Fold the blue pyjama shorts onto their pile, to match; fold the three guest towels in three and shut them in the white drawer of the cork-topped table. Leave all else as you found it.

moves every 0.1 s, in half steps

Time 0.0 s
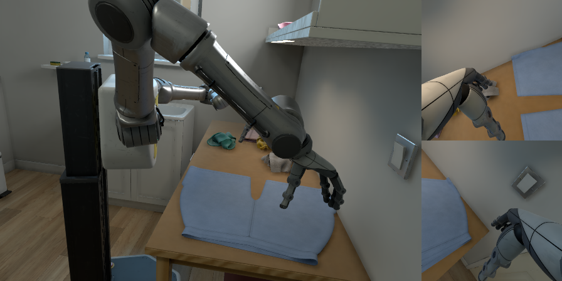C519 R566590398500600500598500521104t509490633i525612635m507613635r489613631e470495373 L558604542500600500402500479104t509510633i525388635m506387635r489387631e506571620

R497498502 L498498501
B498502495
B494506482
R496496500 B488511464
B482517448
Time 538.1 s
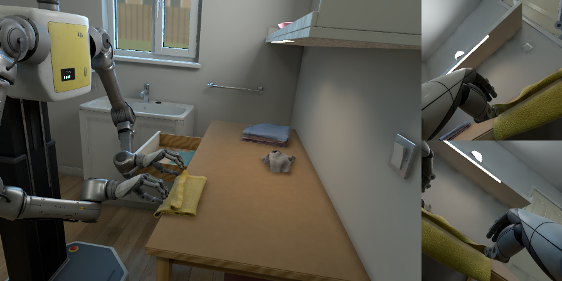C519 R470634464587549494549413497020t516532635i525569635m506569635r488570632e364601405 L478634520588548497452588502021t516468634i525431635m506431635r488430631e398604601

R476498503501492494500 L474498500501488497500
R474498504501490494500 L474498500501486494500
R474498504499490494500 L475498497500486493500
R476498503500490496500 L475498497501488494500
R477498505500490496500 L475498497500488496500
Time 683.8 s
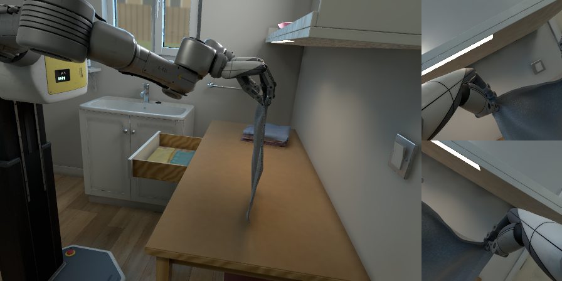C519 R543540446558581506581443489000t517542635i526554636m509554636r488551632e438504377 L551540501553580473419557511000t517461635i525445636m508446637r489448632e464558585

Rt505536482 Lt505462482
Rt505536482 Lt505462482
Rt505536482 Lt505462482
R494500501t505536482 L494500501t505462482
R488506503t505536482 L488506503t505462482
R478512502t505536482 L477512505t505462482
R467520504501500502500t505536482 L467522507501500502500t505462482
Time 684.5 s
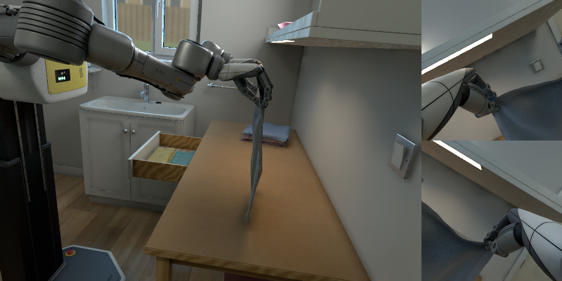C519 R541543446558581506581443489000t517542635i526554636m509554636r488551632e437505376 L548543501553580473419557511000t517461635i525445636m508446637r489448632e463559585

R458526505t505536482 L459526507t505462482
R457530503t505536482 L458530508501500502500t505462482
R458530505499500503500t505536482e493514493 L458530508501500502500t505462482e481520514
R458530505t505536482e494510494 L459530507499500503500t505462482
R458530508t505536482 L460528508499500503500t505462482
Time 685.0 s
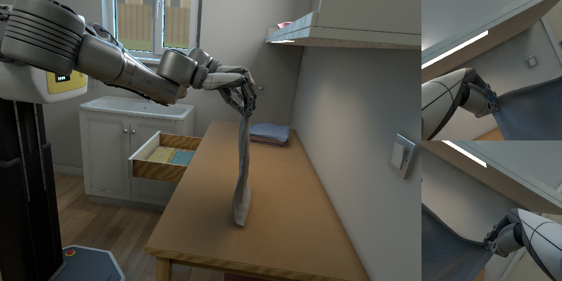C519 R530550447557582506582444489000t517542635i526554636m509554636r488551632e435509373 L538551503552581473418556511000t517461635i525445636m508446637r489448632e457565589

R457530506499500503500t505536482 L459530509t505462482
R457530506502500503500t505536482 L458530508502500503500t505462482
R458530505t505536482 L457528506t505462482
R458530505499500503500t505536482e495514496 L457530506t505462482
R458530505499500503500t505536482 L459530507499500503500t505462482
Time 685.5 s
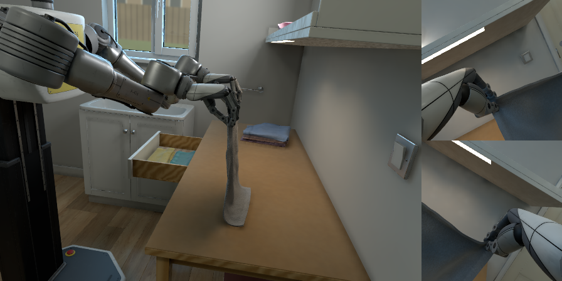C519 R520559449555583506583446488000t517542635i526554636m509554636r488551632e432514370 L528559505550582474417554512000t517461635i525445636m508446637r489448632e451572593

R458528508t505536482 L459530507t505462482
R457530506t505536482 L458530508501500502500t505462482e479520511
R458530505499500503500t505536482 L457530506501500502500t505462482e478520514
R458530505t505536482 L458530505t505462482
R459530507t505536482e497518499 L459530507t505462482
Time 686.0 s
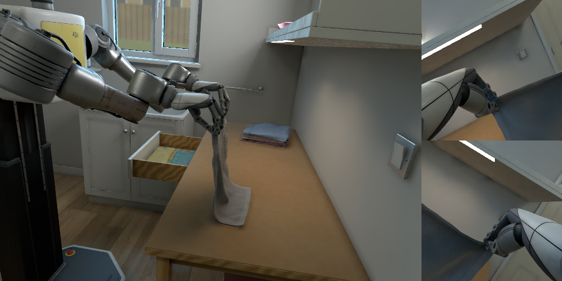C519 R510567450554584507584447488000t517542635i526554636m509554636r488551632e430519369 L517567506549583474416553512000t517461635i525445636m508446637r489448632e444578596

R458530508t505536482 L458530505501500502500t505462482
R458532508t505536482 L458532508t505462482
R458530508501500502500t505536482 L457530506t505462482
R459530507t505536482 L459530507501500502500t505462482
R458530505t505536482 L458530505t505462482
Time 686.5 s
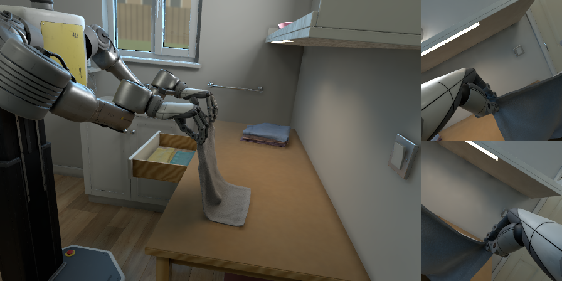C519 R499575452553584507584448488000t517542635i526554636m509554636r488551632e428526368 L507575508548584475415552512000t517461635i525445636m508447637r489448632e435584598

R457532506t505536482e496522500 L458530505t505462482e466514514
R458530508499500503500t505536482e497520502 L457530506t505462482
R458530508t505536482e494526501 L458530508499500503500t505462482
R458530508t505536482e494528501 L458532508t505462482
R458530505t505536482 L458530505t505462482
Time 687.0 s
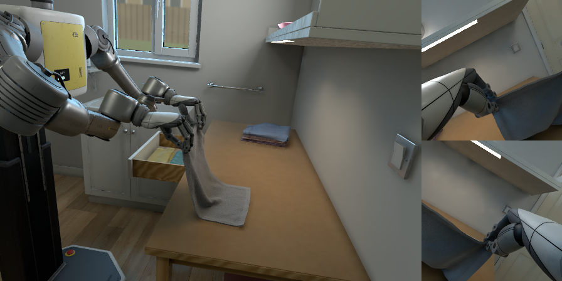C519 R489583453552585507585449488000t517542635i526554636m509554636r488551632e426533368 L497583509547585475415551512000t517461635i525445636m508447637r489448632e425589601

R457528506t505536482 L457528506t505462482
R457528506t505536482 L457528506t505462482
R456528509t505536482 L457528506t505462482
R457528506501500502500t505536482e492526503 L457528506t505462482
R457528506t505536482e492524503 L457528506t505462482
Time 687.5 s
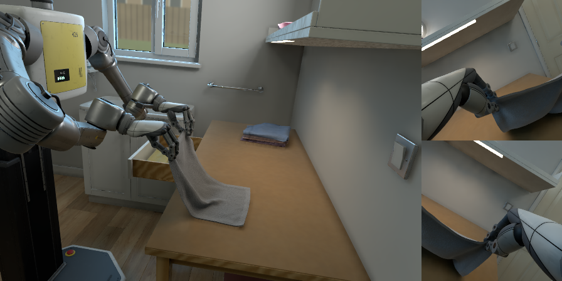C519 R478590455552585507585449488000t517542635i526554636m509554636r488551632e423541369 L486590511547584475415551512000t517461635i525445636m508447637r489448632e414594603

R457528506t505536482e490528504 L455528507t505462482
R455528507t505536482e489532505 L455528507t505462482
R455526507t505536482 L455526507t505462482
R455526507t505536482 L457526506t505462482e462502514
R457526506t505536482 L457526506t505462482
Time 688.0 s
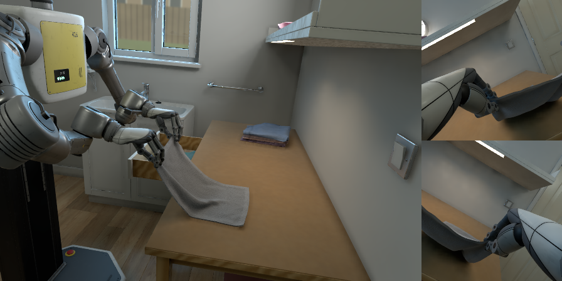C519 R467598456552585507585450488000t517542635i526554636m509554636r488551632e420549370 L475598512547584475415551512000t517461635i525445636m508447637r489448632e402596606

R455528507t505536482 L455526507t505462482
R455526507t505536482 L454526505t505462482
R455526507t505536482e488530507 L455526507t505462482
R455526507t505536482e491526508 L455526507t505462482
R455526507t505536482 L455526507t505462482
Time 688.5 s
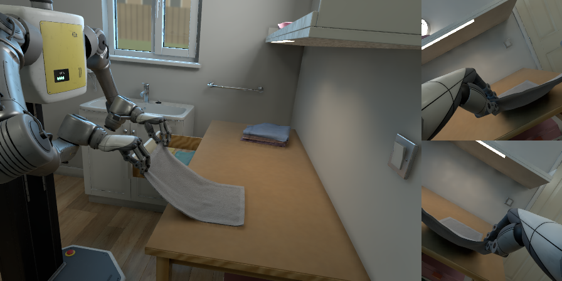C519 R456605458552585507585449488000t517542635i526554636m509554636r488551632e416558372 L464605514547585475415551512000t517461635i525445636m508447637r489448632e390597609

R457522506t505536482 L457522506t505462482
R465518505t505536482 L464518503t505462482e474496511
R476512503t505536482 L476512503t505462482e486494508
Rt505536482 L489506502501502502500t505462482e496496505
R496500500t505536482 Lt505462482e498500501
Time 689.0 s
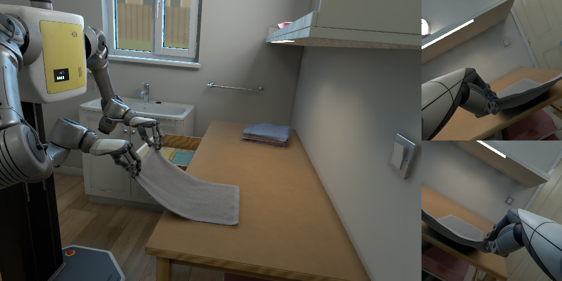C519 R450608459552585507585449488000t517542635i526554636m509554636r488551632e413564373 L457608515546585475414550512000t517461635i525445636m508447637r489448632e383596611

R498498501t505536482 L498498501t505462482
Rt505536482 Lt505462482
Rt505536482 Lt505462482
Rt505536482 Lt505462482
Rt505536482 Lt505462482
Rt505536482 Lt505462482
Rt505536482 Lt505462482
Rt505536482 Lt505462482
R500498500499500503500t505536482 L500498500499500503500t505462482
R504498500500500507500t505536482 L506498501500498507500t505462482
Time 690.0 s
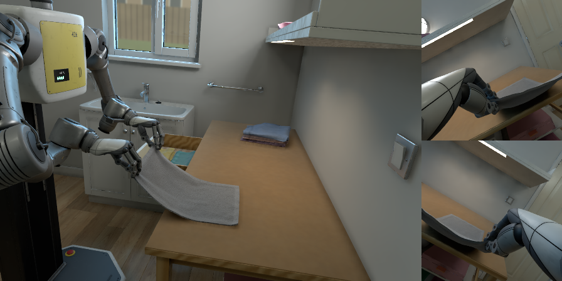C519 R450608459550586507586451488000t517542635i526554636m509554636r488551632e413563373 L458608515545586475414549512000t517461635i525445636m508447637r489448632e383596611

R511498498500498512500t505536482 L512498500500498512500t505462482
R518498498502500518500t505536482 L518498498503500517500t505462482
R522498498504500521500t505536482e520464490 L521498496504500521500t505462482
R525498498503500524500t505536482 L522498498503500524500t505462482e558500487
R525498498503500524500t505536482 L522498498503500524500t505462482e559496489
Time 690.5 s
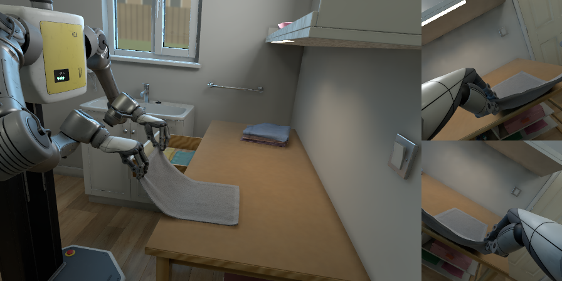C519 R455609458534593509593467487000t517542635i526554636m509554636r488551632e416556371 L462609514530592477407534513000t516461635i525445636m508447636r489448632e392597608

R525500498502500522500t505536482 L525500498503500524500t505462482
R526500496502500522500t505536482 L525500498503500524500t505462482
R526500496503500524500t505536482 L525500498502500522500t505462482
R527500497503500524500t505536482 L527500497504500521500t505462482
R529502498502500522500t505536482 L527502497504500521500t505462482
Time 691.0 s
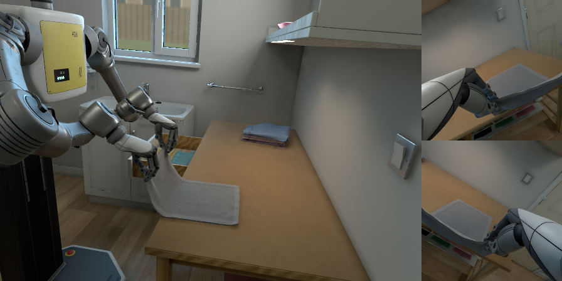C519 R461610457514598512598487486000t517542635i526554636m509554636r488551632e420547369 L469610513511597479402514513000t516461635i525446636m508447637r489448632e406596605

R531504497503498520500t505536482e521460499 L528504496504500521500t505461482
R531506497503500517500t505536482e519464500 L529508498502500518500t505461482
R533510496502500515500t505536482e518470503 L532512499501500516500t505461482
R533516496502500515500t505536482 L532516499502500515500t505462482
R533520496502500515500t505536482 L534520498502500515500t505461482
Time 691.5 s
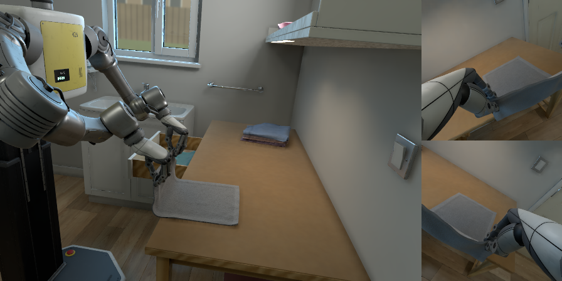C519 R469613456499599514599503487000t517542635i526554636m509554636r488551632e425539369 L476613513495598481401498514000t516461635i525446636m508447637r489448632e416594602

R534522498502500515500t505536482 L531522497502500515500t505461482
R534522498502500515500t505536482 L531522497502500515500t505461482
R529524498501500516500t505536482 L529524498502500515500t505461482
R528524499501500516500t505536482 L528524499502498515500t505461482e531488490
R525524498502500515500t505536482 L523526500502500515500t505461482
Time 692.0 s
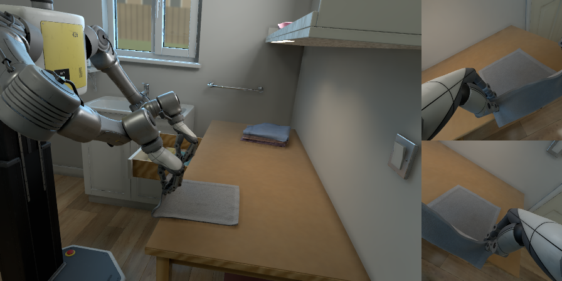C519 R477620456485598515598517487000t517542635i526554636m509554636r488551632e430536372 L484620512481597483402483513000t516461635i525446636m508446637r489448632e424591598

R525526498502500515500t505536482 L523526500502500515500t505461482
R524528497502500515500t505536482e525490522 L522528501502500518500t505461482
R523530500502500515500t505536482e525490522 L521528499501500516500t505461482
R522530498502500515500t505536482e521500522 L521530499502500515500t505461482
R521530499501500513500t505536482e519506523 L521530499503500512500t505461482
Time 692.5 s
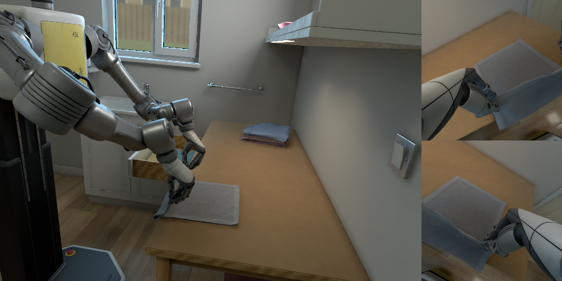C519 R483628456471594518594531487000t517542635i526554636m509554636r488551632e435535377 L489628512467593485406469513000t516461635i525446636m508446637r489448632e430589595

R520530497500500512500t505536482 L519530500502500511500t505461482
R520530497501500509500t505536482 L519530500501500509500t505461482
R520528497501500509500t505536482 L521530499501500509500t505461482
R518526498501502509500t505536482 L518528498501500509500t505461482
R513522499500500507500t505536482 L513520499500500507500t505461482
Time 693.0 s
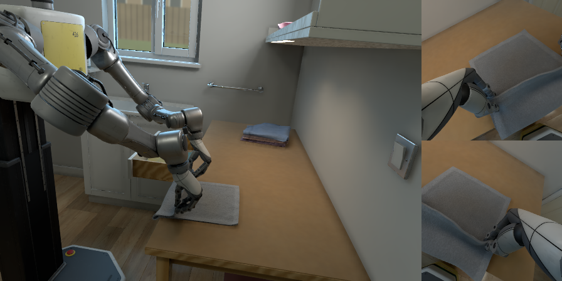C519 R488636455463591519591540487000t517542635i526554636m509554636r488551632e439537382 L494636511459590486409460513000t516461635i525446636m508446637r489448632e434589590

R509514499500500504500t505536482 L507512500t505461482
Rt505536482 Lt505461482
Rt505536482 Lt505461482
Rt505536482 Lt505461482
Rt505536482 Lt505461482
Rt505536482 Lt505461482
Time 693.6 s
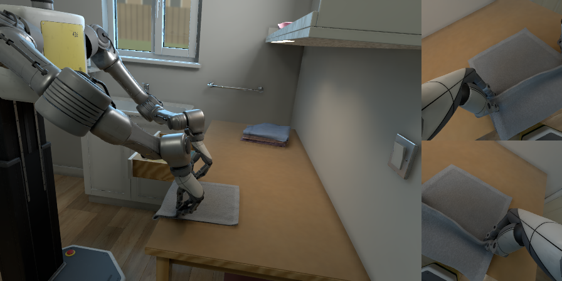C519 R489637455462590519590541488000t517542635i526554636m509554636r488551632e440537384 L495637511458590486409460513000t516461635i525446636m508446637r489448632e434589590

Rt505536482 Lt505461482
Rt505536482 Lt505461482
Rt505535482 Lt505462482
Rt503526488i495488494m497494496r500506500 Lt503471487i497513494m498505495r500495500
R498496501500498500500t500504497i498506500m498508499r500514501 L500498500500502500500t500493496i499495499m499491498r500489500
R500496500501496497500t497486499i501518500m499517499r500523500 L502496499500504500500t498511499i500483501m499481500r500478500
R502494499501496497500t497481500i500520499m499521500 L501494497499506498500t498515499i499481500m500486499r500483500
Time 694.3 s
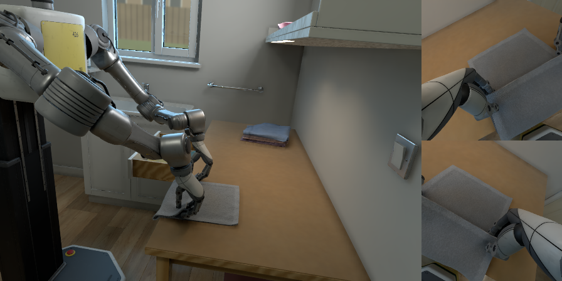C519 R489637455462591518591540489014t516536633i526566636m507567635r488570632e440537383 L495636511458590487410460514015t516465634i525434636m507432636r489431632e435588590

R500494500501496497500t497482501i500517499m499515500r500511499 L499494498499508498500t497516500i499483499m500486500r500491499
R501492502501496497500t499493500i499507500m499506500 L499494498499508498500t499507500i500493499m500494500r500495500
R501494502501496497500t500499500i500501500 L500494500499506498500t500501501
R500494500502496499500m500499500 L500496500
Ri500499500 Lt500499500r500499500
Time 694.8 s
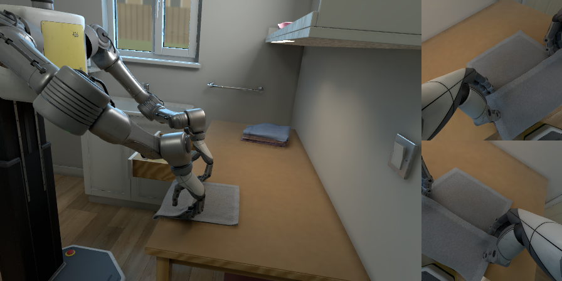C519 R490635455463591518592539493035t514525634i525576635m506576635r488576631e439537383 L496636511459590488410461519035t514475635i525424635m507424635r489424632e436587590

L500498500
hold
hold
R507496500498500497500 L506496501500500496500
R516494499499502494500 L516494499500500493500
R528492499498502489500 L527490497500500488500
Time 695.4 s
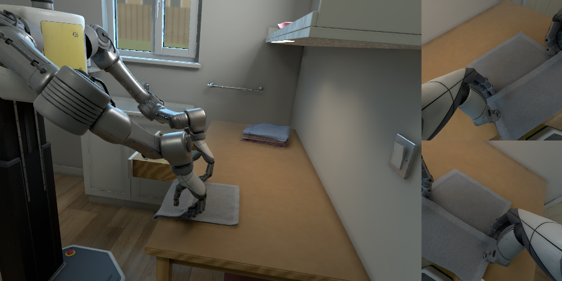C519 R492635455465592517593537492035t514525634i525576635m506576635r488576631e439537383 L497635511461591488409463519034t514474634i525424635m507424635r489423632e436587590

R534490498496502486500e509500511 L533486496500498486500
R538486497493500485500 L538484497502498485500
R539482499492500484500 L539484499504498483500
R538480500492500484500 L538480500505496482500
R536480501492500484500 L537478498506496480500
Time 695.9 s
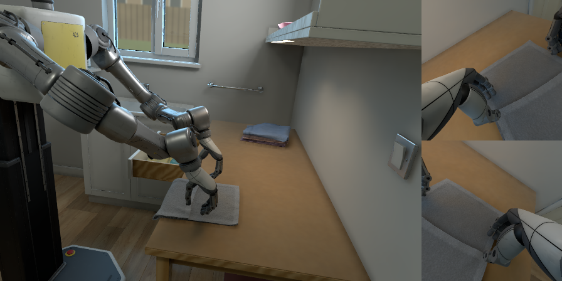C519 R502632454477596513596525490035t514525634i525576635m506576635r488576631e441537385 L508632510473596490405475517034t514474634i525424635m507424635r489423632e439586588

R536484501492500484500 L537482498507496481500
R538490500492500484500 L537490498505496482500
R540496501493500485500 L539496499505498485500
R542498502494500487500 L542498500505498485500
R542498502493500488500e514508526 L542498500507498484500
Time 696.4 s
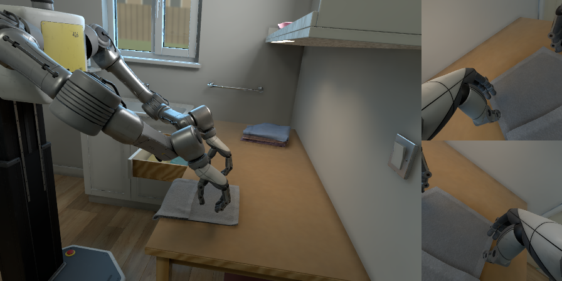C519 R513630454489599506599512489035t514525634i525576635m506576635r488576631e443539389 L519630510488599494402488513034t514474634i525424635m507424635r489423632e442585584

R542498500493500488500e515506528 L541500498507498484500
R542498500492498486500e515506528 L541500498506498487500
R539502499494498487500 L540500496506498487500
R538504497496500490500 L537504496505498490500
R536508497499500494500 L535508495503498493500
